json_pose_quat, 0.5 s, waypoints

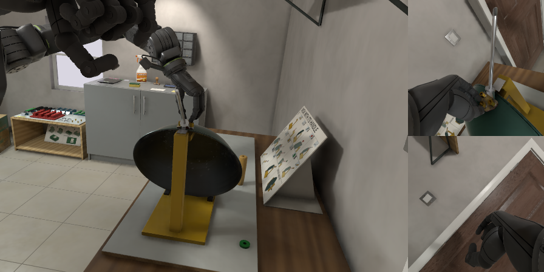R 602 -279 509, 64 0 -77, 77 0 64, 11, tips 14 23 91, 14 56 92, 5 36 62, -8 34 55, -17 33 50. L 565 216 320, 0 0 -100, -95 31 0, 8, tips 12 -30 105, 17 -52 105, 3 -48 105, -11 -45 102, -23 -47 92. Base. Camera 701 -531 538, -11 94 -33, 99 15 8
{"right": {"position": [0.602, -0.279, 0.509], "rotation": [0.241, 0.666, 0.665, 0.239], "gripper": 0.011, "thumb": [0.014, 0.023, 0.091], "index": [0.014, 0.056, 0.092], "middle": [0.005, 0.036, 0.062], "ring": [-0.008, 0.034, 0.055], "little": [-0.017, 0.033, 0.050]}, "left": {"position": [0.565, 0.216, 0.320], "rotation": [0.001, 0.588, -0.809, 0.001], "gripper": 0.008, "thumb": [0.012, -0.030, 0.105], "index": [0.017, -0.052, 0.105], "middle": [0.003, -0.048, 0.105], "ring": [-0.011, -0.045, 0.102], "little": [-0.023, -0.047, 0.092]}, "base": [0.000, 0.000, 0.000]}

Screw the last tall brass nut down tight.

{"right": {"index": [0.015, 0.055, 0.092], "little": [-0.018, 0.033, 0.050]}, "left": {"position": [0.564, 0.215, 0.317], "rotation": [0.000, 0.810, -0.587, -0.002], "gripper": 0.012, "thumb": [0.012, -0.027, 0.104], "index": [0.017, -0.053, 0.105], "middle": [0.003, -0.052, 0.105], "ring": [-0.011, -0.051, 0.102], "little": [-0.023, -0.053, 0.092]}}
